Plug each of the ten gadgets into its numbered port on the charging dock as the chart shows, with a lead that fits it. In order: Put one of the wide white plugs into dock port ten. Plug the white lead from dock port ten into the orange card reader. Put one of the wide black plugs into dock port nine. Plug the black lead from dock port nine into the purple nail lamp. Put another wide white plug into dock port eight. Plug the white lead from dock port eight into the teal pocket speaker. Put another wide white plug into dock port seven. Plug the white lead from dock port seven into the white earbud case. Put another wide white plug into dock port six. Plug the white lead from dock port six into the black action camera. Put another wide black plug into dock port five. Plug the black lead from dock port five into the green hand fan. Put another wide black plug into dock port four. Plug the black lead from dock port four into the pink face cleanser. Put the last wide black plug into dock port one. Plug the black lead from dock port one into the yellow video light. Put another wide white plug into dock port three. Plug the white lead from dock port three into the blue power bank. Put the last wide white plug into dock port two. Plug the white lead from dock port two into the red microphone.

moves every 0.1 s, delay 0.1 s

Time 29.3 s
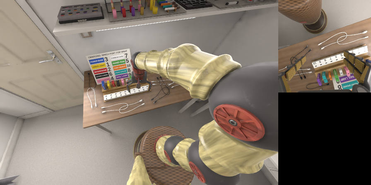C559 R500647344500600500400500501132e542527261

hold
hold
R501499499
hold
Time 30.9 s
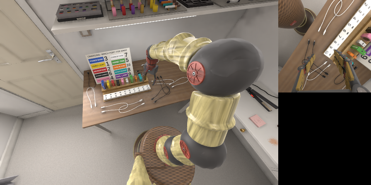C559 R523657372499600499420500560068e541533282

R531524538501522499463
R530525537501522500500
R528525535502521500500
R525525530502520499500
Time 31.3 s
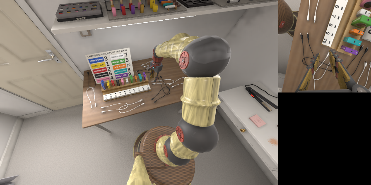C559 R535668388499600499442501582032e543541299

R520524524501518499500
R514521517501513499500
R509516511501508500500
R505509505501504500500
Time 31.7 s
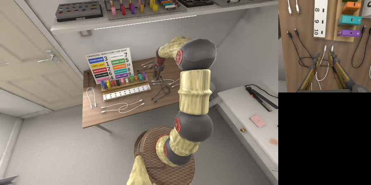C559 R542678398500600499463501593026e546549310

R503504501
R501501499
hold
hold
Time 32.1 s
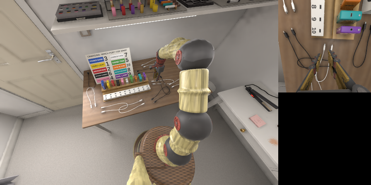C559 R543680399500600499465500594026e546551313

hold
hold
R501498499
R502497498
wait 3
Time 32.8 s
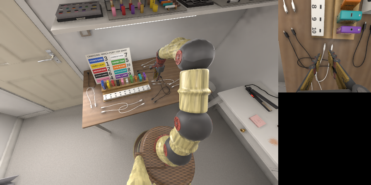C559 R544680399500600500465500594026e546550312

R500501499501503500500
R500506498501506500500
R501514496500510500500
R501522496500513500500
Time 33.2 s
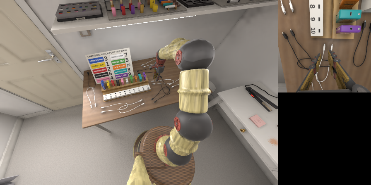C559 R543681399500600500469500595026e546551312

R501527497500511500500
R500527498500507500500
R500523498500504500500
R501519498
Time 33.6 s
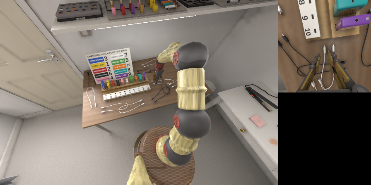C559 R543692398500600500483500599026e546555317

R501513499
R501509499
R501505499
R501502499
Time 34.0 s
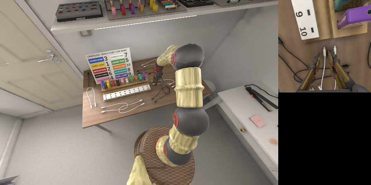C559 R543699398500600499485501599026e546559320

hold
hold
hold
R501499499
R501500499
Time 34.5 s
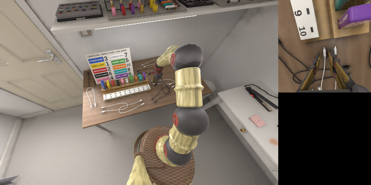C559 R543700398500600500485500599026e546559321

hold
R500500499
hold
hold
R501499499
R501498499500500500474
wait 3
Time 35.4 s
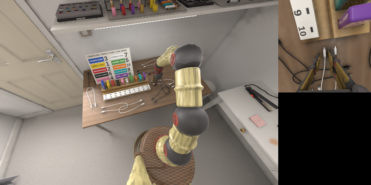C559 R543700398500600500485500599026e546559321

hold
hold
hold
hold
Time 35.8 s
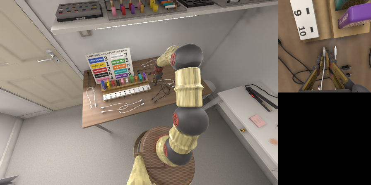C559 R543700398500600500485500599009e546559321

hold
hold
R501498499
R501495499
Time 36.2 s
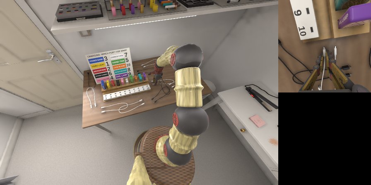C559 R543700398500600500485500599008e546559321

R501489499
R503479501
R505469502
R508458506500499500500
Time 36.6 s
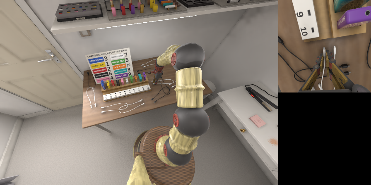C559 R544696398500600500485500599007e546557319

R511450508501498500500
R513445510501497500500
R514442511502497500500
R515442512504498500500
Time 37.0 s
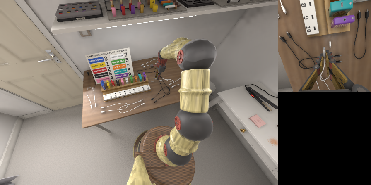C559 R548677401500600502482498598007e548550312

R515442512506498500500
R514443511508497499500
R513443510509497499500
R512442509510497499500
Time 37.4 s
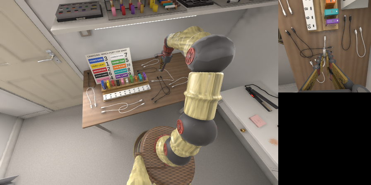C559 R553653406500600510478490597007e550542302

R511443508511498499500
R509445507512498498500
R507445506513498498500
R506445505514499498500
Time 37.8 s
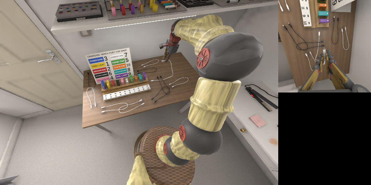C559 R558629410501597526474476594007e551535291

R505445503514499499500
R504445503514500499500
R503443503513500499500
R503441502511500499500
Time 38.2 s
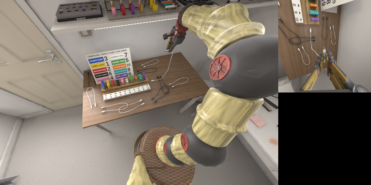C559 R560606412503589545473458586007e550530277

R505441501508500499500
R512444501505500499500
R521451502503501498500
R532468503501501497500
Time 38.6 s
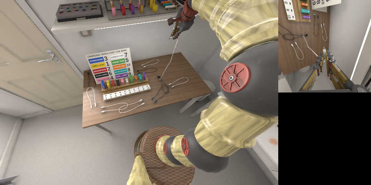C559 R562582413504583555472448581007e550527271

R538489503500501496500
R534515499499501497500
R525537494498501498500
R512550489497501499500
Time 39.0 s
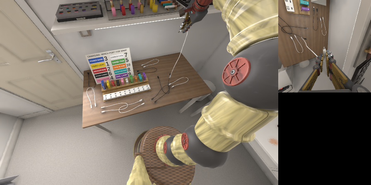C559 R575577414508583555471449581007e552528273

R501554486495500500500
R493554485492500501500
R489553486490500502500
R486552486488500502500
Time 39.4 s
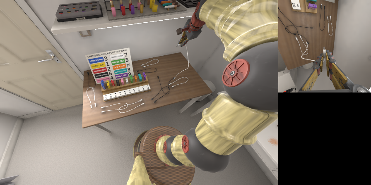C559 R577600410508587549471455584007e553529273

R485549485487500502500
R484546485486501500500
R484543485487502498500
R483542486489502495500
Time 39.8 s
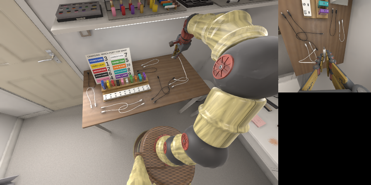C559 R571621404507594532472471592007e553532281

R483540486490502492500
R483538486492502489500
R483537487494501488500
R483537487496501487500
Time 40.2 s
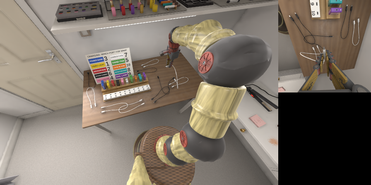C559 R564639399519597517473488596007e549535288

R483537487497501486500
R481537487499500485500
R480538487501500484500
R479539487503500485500
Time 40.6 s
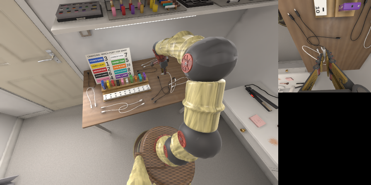C559 R556656394538592512473498596007e542540295

R478540487504500486500e472520522
R477541487503500488500e471523523
R476542487503500491500e471525523
R478539487502500494500e475524520
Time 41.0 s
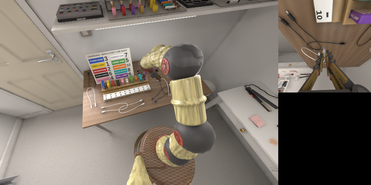C559 R547674389557581516473500596007e531548303

R482531490501499497500
R487524492
R491517494
R495510497
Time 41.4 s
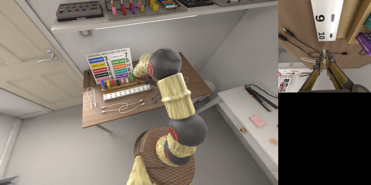C559 R539688385562576517473500596007e522556309

R498504498
R500501499
hold
hold
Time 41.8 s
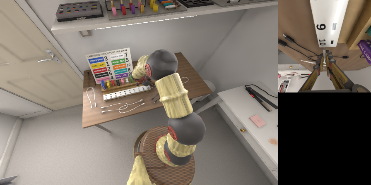C559 R537692384562577517473500596007e521558310

hold
R499499498500500500509
R497500498
R495501498
R494501498500500501500
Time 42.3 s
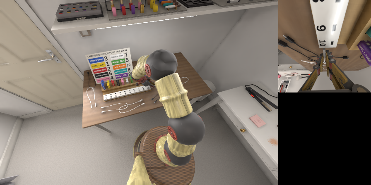C559 R536692384562577517473500596008e520558310

R495500498499500506500
R498498499497500511500
R499497499496500515500
R500497499495501517500
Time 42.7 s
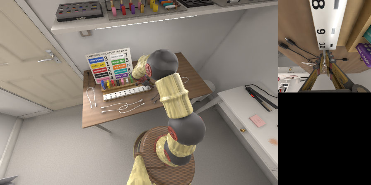C559 R534693384556581516473500596009e522557309

R500496498495501519500
R501497499495500519500
R501497499495500518500
R501497499495500518500
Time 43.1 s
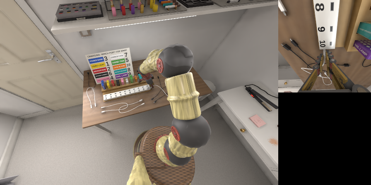C559 R534692384534594509473500596009e531551307

R501497499495500518500
R502497499495500518500
R502497499495500519500
R501497499495500519500
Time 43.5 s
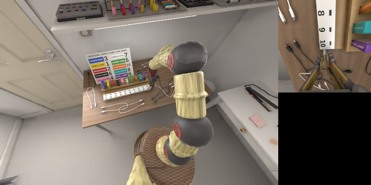C559 R534692384509600502473500596009e539549308

R501498499494500519500
R500498499495500518500
R500498499496501515500
R500498499497501511500
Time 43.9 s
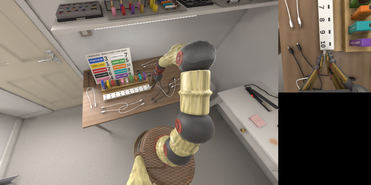C559 R534691384482598494473500596009e547551311

R500498499498500506500
hold
hold
R500498498500500501490
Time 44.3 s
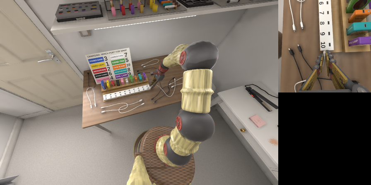C559 R534691384472596492473500596008e550552313

hold
R500499499500500500500
R500499499
hold
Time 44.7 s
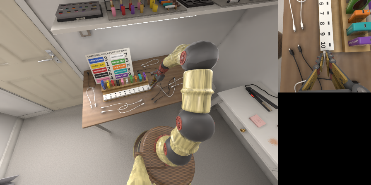C559 R534691384472596492473500596008e551552313

hold
R501498499
R503497500
R506495501
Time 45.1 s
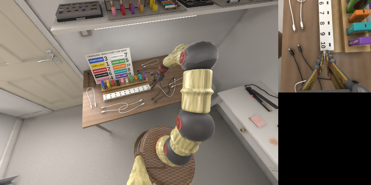C559 R534691384472596492473500596007e551552313

R508491501
R508488501
R507487501
R505490500
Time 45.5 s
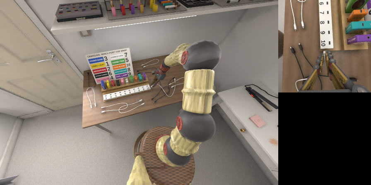C559 R537688385472596492473500596007e552551312

hold
R501498499
hold
hold
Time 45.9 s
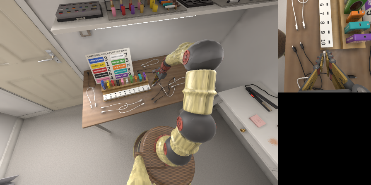C559 R538686385472596492473500596007e552551312

R499492499501500499500
R496485499501500497500
R490477500502500493500
R483473500503500490500
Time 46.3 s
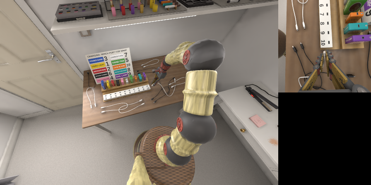C559 R537684385474596493473500596007e551549309

R477475501504501486500
R475481502504501485500
R478491502504501486500
R484497502503500488500
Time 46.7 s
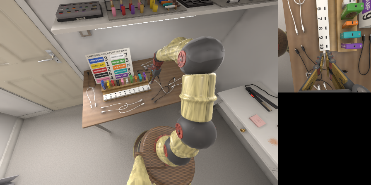C559 R529674386492600498474500597007e543544303

R492503501502500492500
R497505501502500496500
R501504499
R502501499501500499500
